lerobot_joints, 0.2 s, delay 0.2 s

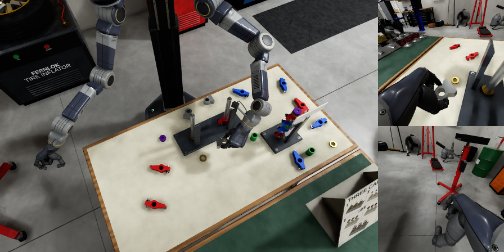R joints 35 41 -10 52 -19 -54 79, 607 -563 91, 47 1 -88, 2 -100 0, 28, tips 16 17 107, 16 77 108, 6 43 74, -10 40 66, -21 39 59. L joints 52 63 -91 57 111 -50 -28, 574 224 95, -20 -43 -88, -91 42 0, 18, tips 15 -24 124, 15 -69 125, 7 -45 63, -10 -42 56, -22 -41 51. Torso joints 637. Base. Camera 1035 25 1094, -49 4 -87, 12 99 -2
{"right_j1.pos": 35.2, "right_j2.pos": 40.6, "right_j3.pos": -9.9, "right_j4.pos": 52.1, "right_j5.pos": -19.1, "right_j6.pos": -53.9, "right_j7.pos": 79.3, "right_grip.pos": 29, "right_thumb_x.pos": 15.8, "right_thumb_y.pos": 17.3, "right_thumb_z.pos": 106.9, "right_index_x.pos": 16.0, "right_index_y.pos": 77.0, "right_index_z.pos": 107.8, "right_middle_x.pos": 6.4, "right_middle_y.pos": 43.4, "right_middle_z.pos": 73.9, "right_ring_x.pos": -9.7, "right_ring_y.pos": 40.0, "right_ring_z.pos": 66.1, "right_little_x.pos": -21.1, "right_little_y.pos": 38.8, "right_little_z.pos": 59.1, "left_j1.pos": 52.0, "left_j2.pos": 63.0, "left_j3.pos": -91.0, "left_j4.pos": 57.0, "left_j5.pos": 111.4, "left_j6.pos": -50.5, "left_j7.pos": -28.2, "left_grip.pos": 19, "left_thumb_x.pos": 15.0, "left_thumb_y.pos": -23.6, "left_thumb_z.pos": 124.3, "left_index_x.pos": 15.1, "left_index_y.pos": -69.1, "left_index_z.pos": 125.4, "left_middle_x.pos": 6.7, "left_middle_y.pos": -44.6, "left_middle_z.pos": 62.9, "left_ring_x.pos": -9.8, "left_ring_y.pos": -42.0, "left_ring_z.pos": 56.1, "left_little_x.pos": -22.1, "left_little_y.pos": -41.3, "left_little_z.pos": 51.2, "t1.pos": 637.4, "forward.pos": 0.0, "left.pos": 0.0, "turn_left.pos": 0.0}

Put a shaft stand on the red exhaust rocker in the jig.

{"right_j1.pos": 35.2, "right_j2.pos": 40.7, "right_j3.pos": -9.9, "right_j4.pos": 52.0, "right_j5.pos": -19.1, "right_j6.pos": -53.9, "right_j7.pos": 79.3, "right_grip.pos": 29, "right_thumb_x.pos": 15.9, "right_thumb_y.pos": 17.4, "right_thumb_z.pos": 106.9, "right_index_x.pos": 15.9, "right_index_y.pos": 77.2, "right_index_z.pos": 108.1, "right_middle_x.pos": 6.5, "right_middle_y.pos": 43.4, "right_middle_z.pos": 74.0, "right_ring_x.pos": -9.5, "right_ring_y.pos": 40.2, "right_ring_z.pos": 65.7, "right_little_x.pos": -20.9, "right_little_y.pos": 38.7, "right_little_z.pos": 59.1, "left_j1.pos": 54.6, "left_j2.pos": 70.4, "left_j3.pos": -99.4, "left_j4.pos": 73.9, "left_j5.pos": 102.0, "left_j6.pos": -35.8, "left_j7.pos": 2.5, "left_grip.pos": 3, "left_thumb_x.pos": 17.2, "left_thumb_y.pos": -47.2, "left_thumb_z.pos": 117.4, "left_index_x.pos": 18.1, "left_index_y.pos": -46.2, "left_index_z.pos": 117.8, "left_middle_x.pos": 6.7, "left_middle_y.pos": -44.6, "left_middle_z.pos": 62.8, "left_ring_x.pos": -9.9, "left_ring_y.pos": -42.1, "left_ring_z.pos": 56.1, "left_little_x.pos": -21.6, "left_little_y.pos": -41.0, "left_little_z.pos": 51.5, "t1.pos": 637.6, "forward.pos": 0.0, "left.pos": 0.0, "turn_left.pos": 0.0}
